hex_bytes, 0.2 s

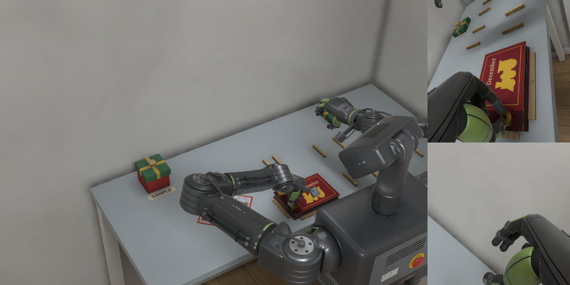R 364 1258 1617, -22 82 53, -52 -55 65, 40, tips 14 19 125, 24 75 125, 6 75 126, -10 40 66, -21 40 59. L 248 1404 1371, 0 100 2, -49 1 -87, 0, tips 11 -38 121, 18 -57 122, 7 -45 69, -10 -41 62, -21 -41 56. Base. Camera 2250, 0 64 77, 100 0 0

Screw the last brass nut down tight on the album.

800800800800800800950800800800800800800800800800800800800800800800800800800800800800FFF7E87D880581980880A800800800800800800800800800800800800
